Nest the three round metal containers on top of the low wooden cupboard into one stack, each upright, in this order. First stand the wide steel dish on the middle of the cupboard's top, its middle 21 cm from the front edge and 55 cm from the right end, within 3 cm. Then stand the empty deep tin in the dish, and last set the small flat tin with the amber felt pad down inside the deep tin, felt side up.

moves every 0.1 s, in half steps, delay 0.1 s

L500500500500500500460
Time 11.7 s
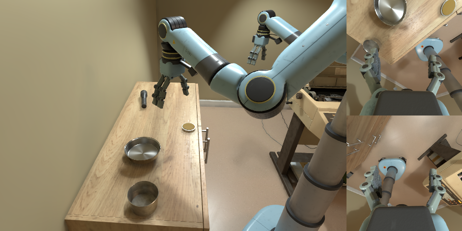C532 R620593548500600500575500566104e669562492 L501584416500600500575500566104e552551358

L497498503499504504460
L493498510495508509460
L486500519491514516460
L481500524490518522460
L478500527491522524461
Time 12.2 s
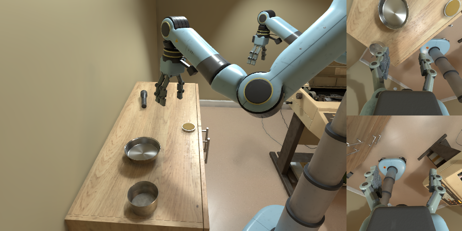C532 R620593548500600500575500566104e669562492 L499584418493600497579507561069e553553363

L478500527490522526500
L476500526490522526500
L477498529492524527500
L477498529494524527500
L478498527494522527500
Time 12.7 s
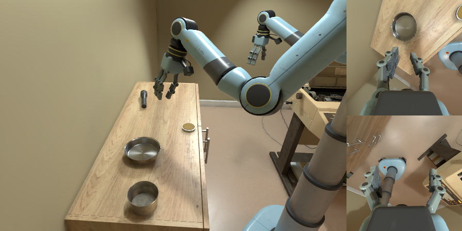C532 R620593548500600500575500566104e669562491 L493584426467594493585533541030e559559373

L481498524495520524500
L486498519496516520500
L493500510499510512500
L497500503
hold
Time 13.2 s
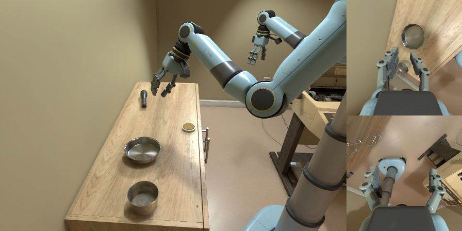C532 R620593548500600500575500566104e669562492 L489584431451587496583548528030e564563377

hold
hold
R502502499 L502502501
R502510499e500512500 L502510501e500512500
R500520500e500524500 L501522498e500524500
R500532500e499534502 L500534500e501536498
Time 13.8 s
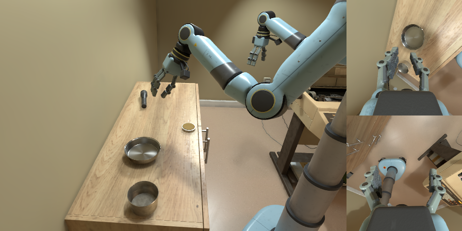C532 R620595548500600500575500566104e669563491 L489585431451587496583548528030e564564377

R500540500e500540500 L500542500e501540498
R501550498e502544499 L500550500e504544499
R501552498e503544497 L501550498e504544499
R500546500e501542498 L502544499e502542499
R500540500e500542500 L502540501e500542500
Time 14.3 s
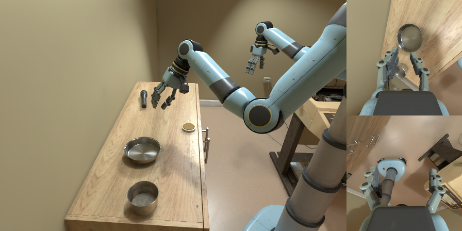C532 R620608548501600500575500566104e669574491 L488598431451587496583548528030e565575376

R500540500e500542500 L500540500e500542500
R502538501e500542500 L500538500e498542499
R500538500e500542500 L500538500e498542499
R500540500e500542500 L500540500e500542500
R501544498e500542500 L501544498e501542498
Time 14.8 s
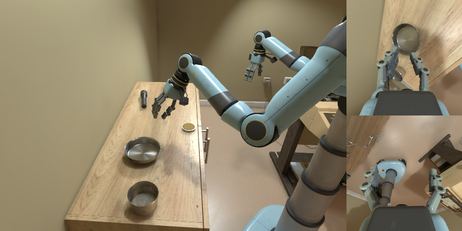C532 R620617548500600500575500566104e669585491 L488608431451587496583548528030e565586376

R502540499e500542500 L501540498e501542498
R501538498e500542500 L500538500e500542500
R500538500e499542502 L500538500e500542500
R500542500e500542500 L502542501e500542500
R502542501e500542500 L502542501e501542498
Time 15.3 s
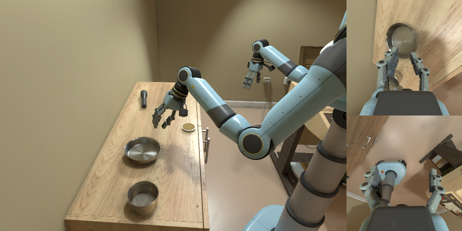C532 R620630548500600500575500566104e669596491 L488620431451587496583548528030e565598376

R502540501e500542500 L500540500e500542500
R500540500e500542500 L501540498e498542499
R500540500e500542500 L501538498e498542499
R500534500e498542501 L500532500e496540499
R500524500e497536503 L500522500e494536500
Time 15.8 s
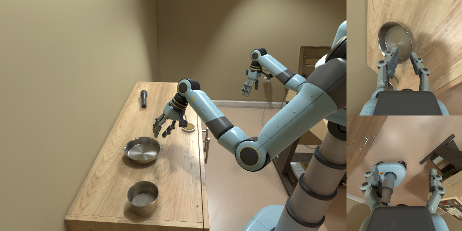C532 R620641548500600500575500566104e669608491 L488631431451587496583548528030e564609376

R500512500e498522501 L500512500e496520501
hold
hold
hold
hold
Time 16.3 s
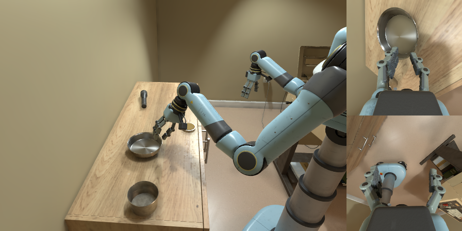C532 R620643548500600500575500566104e669613492 L488633431451587496583548528030e563614376

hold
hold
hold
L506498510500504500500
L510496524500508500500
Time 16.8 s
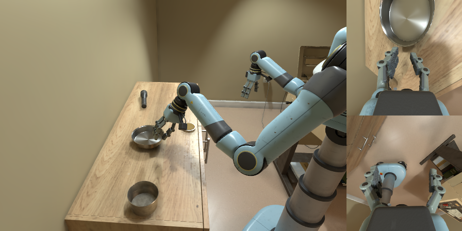C532 R620643548500600500575500566104e669613492 L488634431451587496583548527030e564614376

L514496537500512500500
L518496547502516501500
L519494551502518501500
L517494549500518500500
L512496537500514500500
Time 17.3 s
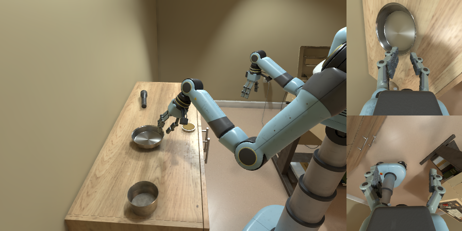C532 R620643548500600500575500566104e669613492 L493632443451587503586548516030e567615384

L508496523500510500500
L506498510
L503500503
hold
hold
L498512508
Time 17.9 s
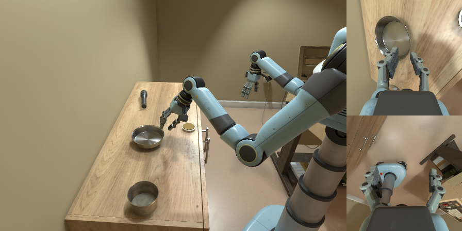C532 R620643548500600500575500566104e669613492 L494632447451587506587548511030e569616388

L496526515
L493538517
L492542512
L492540506
L492534500
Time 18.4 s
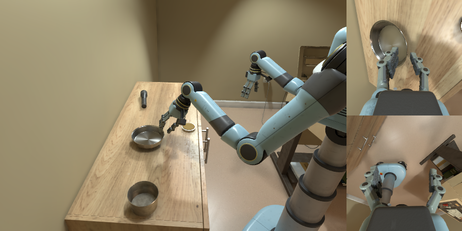C532 R620644548500600500575500566104e669613492 L493640450452587506587548511030e571616391

L494530498
L494524498
L498514499
hold
hold
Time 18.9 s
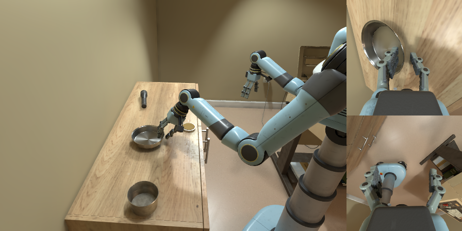C532 R620644548500600500575500566104e669613492 L491647450452587506587548511030e571617391

L500498500502500501470
hold
hold
hold
hold
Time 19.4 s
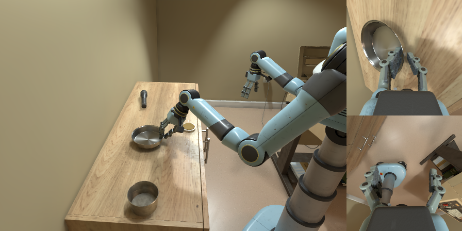C532 R620644548500600500575500566104e669613492 L491647450451587507587548511008e572617390

hold
hold
hold
L502482507498504499500
L505466518498508499500
L506454539499516502500
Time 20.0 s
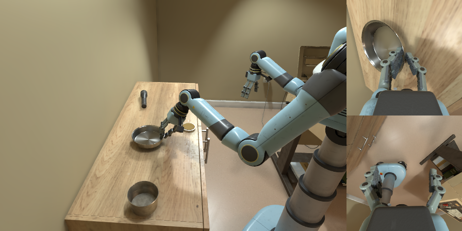C532 R620644548500600500575500566104e669613492 L491646451452587507587547510008e571617391

L510456559501524502500
L515466577501528502500
L517484588501532502500
L517494588499530502500
L515494577501528502500
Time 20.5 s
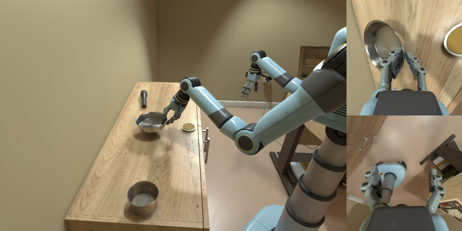C532 R620643548500600500575500566104e669613492 L494638468455587517588547490008e571613402

L513494558501520502500
L509494536501512502500
L504496516501506502500
L501496504
hold
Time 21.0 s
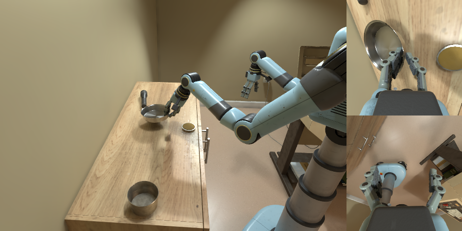C532 R620644548500600500575500566104e669613492 L496637482458587524585548476008e573610411

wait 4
L501496498
hold
hold
hold
L502510499
L502522499
L502532499
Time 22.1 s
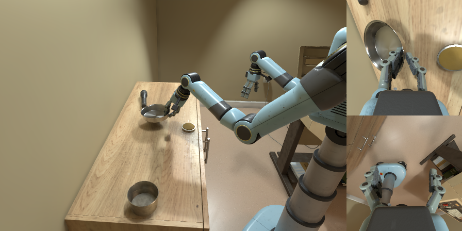C532 R620644548500600500575500566104e669613492 L496638481458587524585548476008e573610411

L500532500
L501528498
L501520498500500500524
L502510499
hold
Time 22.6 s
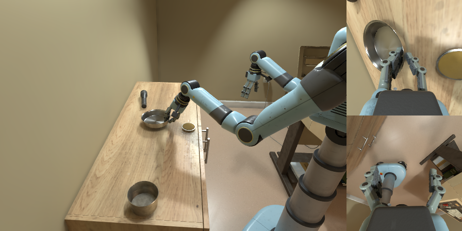C532 R620643548500600500575500566104e669613492 L496646481458587524585548476009e574612410

hold
hold
hold
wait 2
L505480497
L510458494
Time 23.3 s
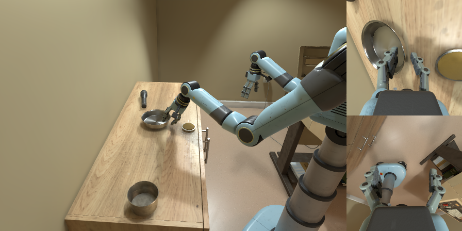C532 R620644548500600500575500566104e669613492 L496647481458587524585548476032e574612410

L510444486500502500500
L507446475501506498540
L497462453500510494540
L487480430501514490540
L480490411499520487540
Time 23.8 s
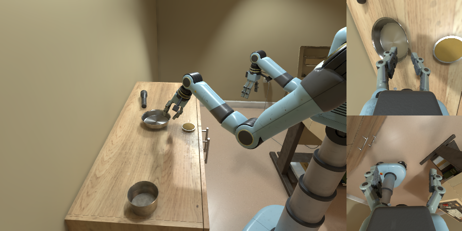C532 R620644548500600500575500566104e669613492 L499636477459587526584547474035e572613405

L477494398498522485540
L476494393498524485539
L477494392498524485500
L477494392498522485500
L477494392498522485500
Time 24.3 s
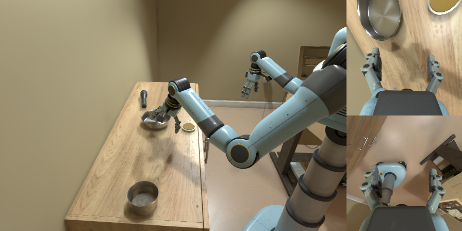C532 R620644548500600500575500566104e669613492 L493633450476592531582536456104e557609376

L477492392496522484500
L475492389496522484500
L475492389496522486500
L477492390496522486500
L477492392494522486500
